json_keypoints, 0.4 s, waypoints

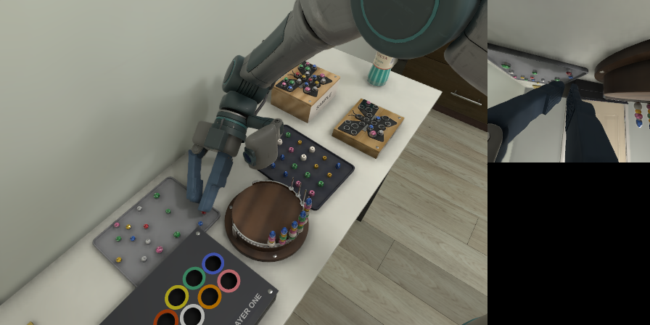R 605 -120 43, -1 86 -51, -99 8 15, 10. Base. Camera 410 145 565, 25 -58 -78, -92 -39 0
{"arm": {"points": [605.6, -223.3, 104.8, 619.5, -121.4, 41.2, 590.3, -119.0, 45.5]}, "base": [0.0, 0.0, 0.000]}

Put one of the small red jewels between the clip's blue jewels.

{"arm": {"points": [606.4, -219.7, 94.9, 620.3, -117.8, 31.3, 590.9, -115.4, 35.7]}, "base": [-0.1, -0.2, 0.000]}
